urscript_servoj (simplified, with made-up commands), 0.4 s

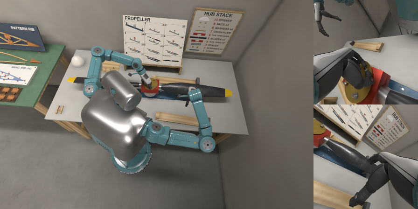R joints 77 69 -39 126 79 -89 35, 450 -289 294, 0 0 -100, 97 26 0, 96, tips 15 -22 118, 21 115 118, 4 117 120. L joints 109 40 -104 110 114 -48 -33, 426 65 168, 0 1 -100, 5 100 1, 9, tips 19 -29 106, 18 -63 108, 7 -44 66. Torso joints 276. Base. Camera -155 -367 1199, 42 23 -88, 55 -83 4
right: servoj([1.3359, 1.2105, -0.6752, 2.2003, 1.3787, -1.5588, 0.6186])
right: rq_move(0)
right: set_thumb([0.015, -0.022, 0.118])
right: set_index([0.021, 0.115, 0.118])
right: set_middle([0.004, 0.117, 0.120])
left: servoj([1.8949, 0.6961, -1.8166, 1.9239, 1.9818, -0.8336, -0.5735])
left: rq_move(231)
left: set_thumb([0.019, -0.029, 0.106])
left: set_index([0.018, -0.063, 0.108])
left: set_middle([0.007, -0.044, 0.066])
set_torso([0.276])
set_base([0.000, 0.000, 0.0000])

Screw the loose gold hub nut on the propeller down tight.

right: servoj([1.3280, 1.2124, -0.6786, 2.2013, 1.3732, -1.5522, 0.6180])
right: set_thumb([0.015, -0.023, 0.118])
left: servoj([2.1174, 0.6967, -2.0721, 2.1664, 1.3699, -0.6186, 0.5237])
left: rq_move(233)
left: set_thumb([0.018, -0.030, 0.106])
left: set_middle([0.007, -0.043, 0.070])
set_torso([0.278])
set_base([0.000, 0.000, 0.0003])
